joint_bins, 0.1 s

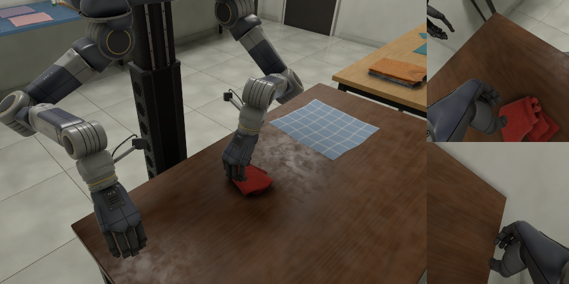R joints 89 60 -88 103 53 -62 13, 465 -381 253, 0 0 -100, 100 0 0, 28, tips 15 25 124, 21 69 125, 4 68 125, -12 69 122, -28 71 109. L joints 10 47 -63 89 51 -94 -26, 404 -19 225, -2 36 -93, -4 93 36, 27, tips 15 -26 124, 21 -68 126, 4 -68 125, -12 -68 122, -27 -70 109. Torso joints 610. Base. Camera 927 -499 835, -65 47 -59, 60 80 -1

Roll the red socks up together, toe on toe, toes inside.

128 128 128 128 128 128 128 76 128 128 128 128 128 128 128 128 128 128 128 128 128 128 128 128 128 128 128 128 128 128 78 128 129 128 128 127 129 128 126 128 128 126 128 128 126 128 128 128 128 128
